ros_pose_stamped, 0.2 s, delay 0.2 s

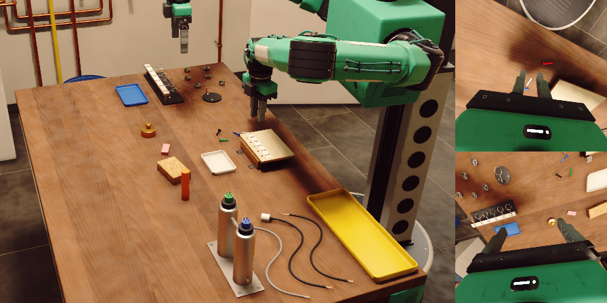R 635 -111 1049, 0 0 -100, 0 100 0, 110. L 428 26 852, -1 0 -100, -33 94 0, 24. Camera 984 1501 1713, -25 -81 -53, -96 28 4
right_pose: {position: {x: 0.6349, y: -0.1111, z: 1.0492}, orientation: {x: 0.000, y: -1.000, z: 0.000, w: 0.001}}
right_gripper: {position: 0.1100}
left_pose: {position: {x: 0.4278, y: 0.0256, z: 0.8523}, orientation: {x: 0.168, y: -0.986, z: -0.001, w: 0.003}}
left_gripper: {position: 0.0241}

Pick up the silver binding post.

left_pose: {position: {x: 0.4481, y: 0.0388, z: 0.8517}, orientation: {x: 0.027, y: -1.000, z: -0.001, w: 0.000}}
